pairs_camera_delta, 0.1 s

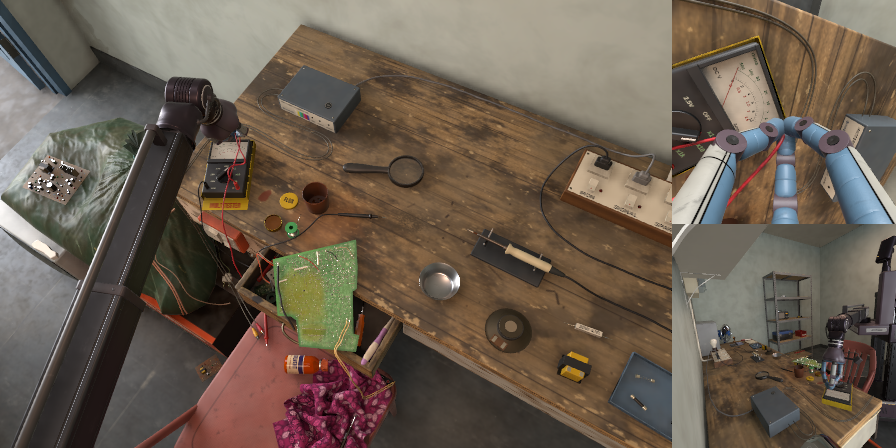R -235 -213 1245, 16 11 98, 72 -70 -4, 0, tips 0 -7 148, 7 3 149, -4 4 148. Camera 1059, -10 -46 -88

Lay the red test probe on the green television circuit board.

position x=+0 y=+0 z=+0 rotation rx=-0.1 ry=+0.0 rz=+0.0 thumb thumb_x=+0 thumb_y=+3 thumb_z=-3 index index_x=-6 index_y=-2 index_z=-5 middle middle_x=+4 middle_y=-4 middle_z=-4
